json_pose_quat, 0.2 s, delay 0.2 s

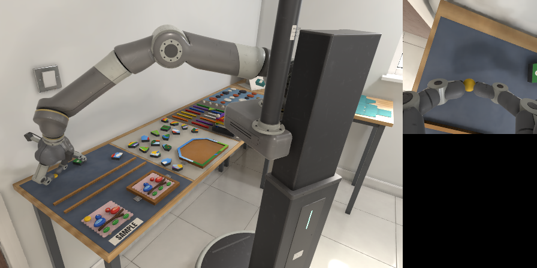R 351 732 841, 30 15 -94, 69 -71 10, 11, tips 0 -19 158, 30 115 164, 0 15 160, -30 116 164. Base. Camera -552 644 1414, 78 -43 -45, -46 -88 4
{"arm": {"position": [0.351, 0.732, 0.841], "rotation": [0.013, -0.910, -0.379, -0.168], "gripper": 0.011, "thumb": [0.000, -0.019, 0.158], "index": [0.030, 0.115, 0.164], "middle": [0.000, 0.015, 0.160], "ring": [-0.030, 0.116, 0.164]}, "base": [0.000, 0.000, 0.000]}

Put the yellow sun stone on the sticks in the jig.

{"arm": {"position": [0.303, 0.651, 0.862], "rotation": [0.012, -0.915, -0.378, -0.139], "gripper": 0.008, "thumb": [0.000, -0.018, 0.157], "index": [0.030, 0.115, 0.165], "middle": [0.000, 0.014, 0.159]}}
